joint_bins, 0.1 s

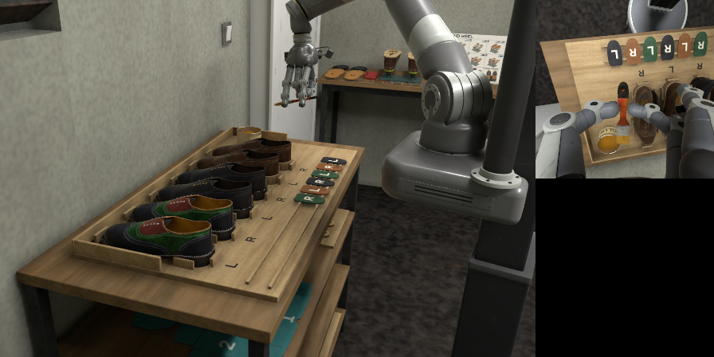R joints 45 49 22 64 -45 95 -146, 595 -358 235, -15 8 -99, -4 100 9, 12, tips 0 -21 158, 30 94 177, 0 14 160, -30 96 176. Torso joints 852. Base. Camera -135 1151 641, 46 -80 -39, -86 -50 2

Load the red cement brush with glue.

133 137 129 124 130 118 121 0 128 128 128 128 128 128 128 128 128 128 128 128 128 128 128 128
